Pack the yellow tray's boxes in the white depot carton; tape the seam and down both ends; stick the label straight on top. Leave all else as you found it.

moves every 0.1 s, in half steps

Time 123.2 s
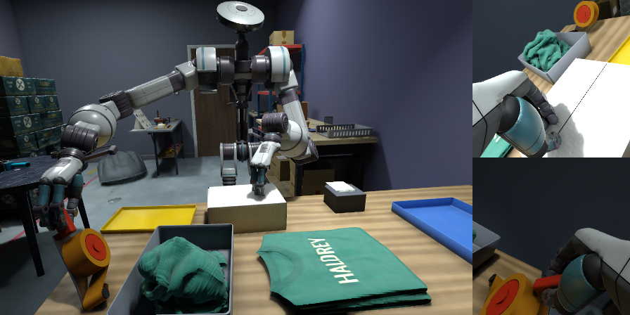C515 R393575390508593464507464407016t521541653i530577654m506578654e362515543 L520589467499600499535501593014t521460653i529425655m506425655e585583578

R510476493491466520500 Li500498500
R514464500489466517500
R516442507484466513500
R523416517477468505500t504528490i500485495m500489495
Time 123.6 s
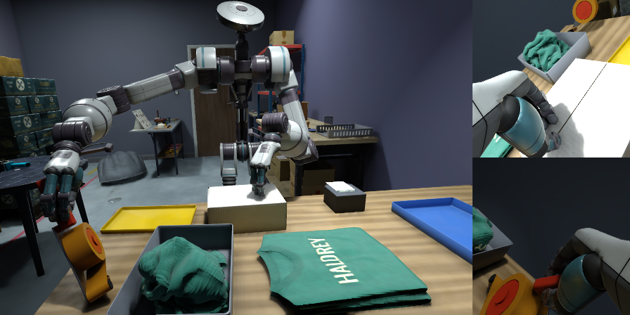C515 R396568389505591458533459415016t521541653i530578654m506578654e360509543 L519589467499600499535501593014t521460653i529425654m506425655e585583578

R525396526476472498500e467484541 Lt500504502
R525386531475474494500e467492544 Li501498501
R525384531475474494500e474506542
R527388533475472494500e481520538 Lt500504501
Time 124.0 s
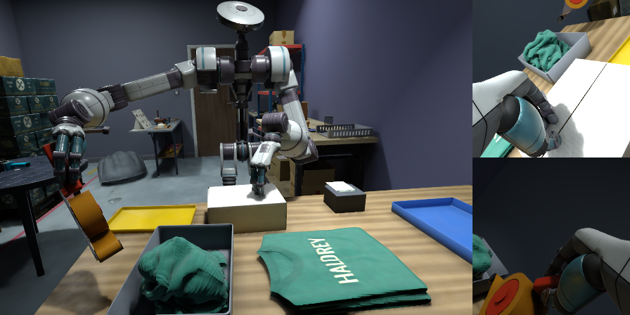C515 R401546394514582445547445431016t522541653i530578654m506578654e354507551 L520589467499600499535501594014t522459654i530424655m506425655e585583578

R528388534475472494500e488528534 Li500499500
R531396540473470496500e493532532
R535410550473468498500e496536530
R539432560475466500500e497538531
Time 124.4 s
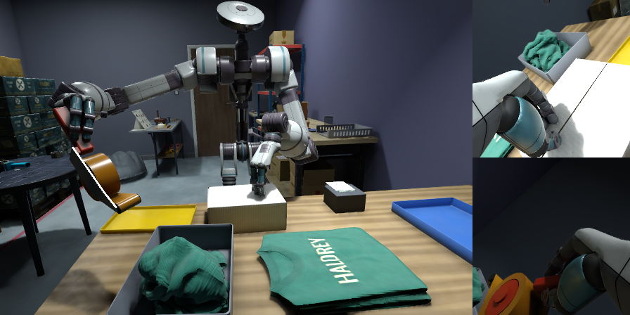C515 R407525402527571435558434452016t522542653i530578654m506578654e351512558 L520589467499600499535501594014t522459654i530425654m506425655e585583578

R541454567475464503500e498540533
R543476575476464504500e498540535
R545492582477464505500e498540538
R547510588480464508500e497538540 Li500500501
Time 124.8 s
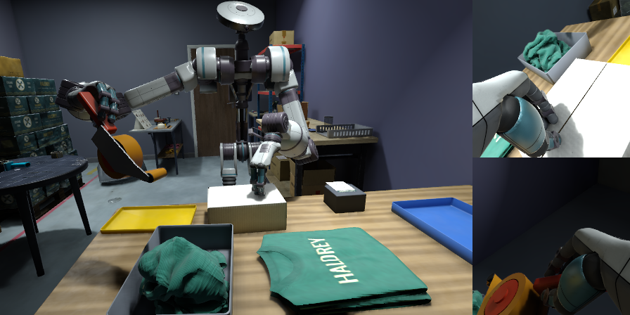C515 R416518417540561432569431479016t522542653i530578654m506578654e350519565 L520589467499600499535501594014t521459653i530424654m506425655e585583578

R547520591479462510500e497534540
R550530594480462511500e497530540
R549532595482464513500e494520540
R545542599491466517500e487502538
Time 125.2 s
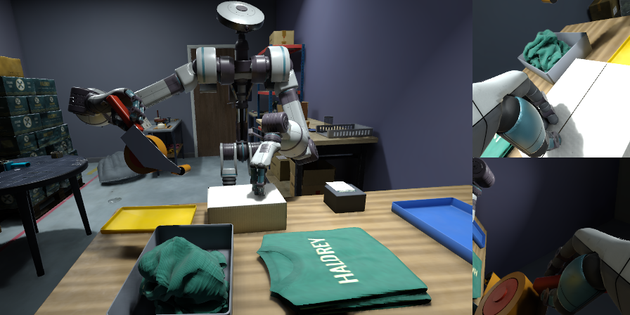C515 R426523435551555434576436506016t522542653i530578654m506578654e349524573 L520589467499600499535501594014t521459653i530425655m506425655e585583578

R538554598501470518500e480482537 Li500499500
R528564591517476520500e472458531
R518574578525484523500e472448522
R511588562528490523500e479460515 Li500499500
